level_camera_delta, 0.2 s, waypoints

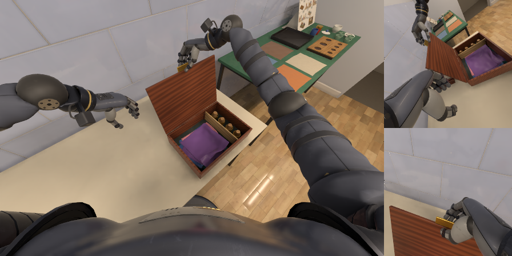R -35 347 538, -45 86 -25, -64 -12 76, 20, tips 15 28 125, 21 64 126, 4 63 125, -13 64 122, -27 66 109. L -229 394 286, 0 100 0, -64 0 -77, 45, tips 14 -17 124, 21 -77 125, 4 -77 125, -12 -78 122, -27 -80 109. Base. Head 0 57. Camera 707, 0 84 54, 100 0 0

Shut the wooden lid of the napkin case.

R508497490502500502498t500502500i500500499m500500500r500500500l500500500 L501500500500500500501t500499500i500500500m500500500r500500500l500500500 B500500500
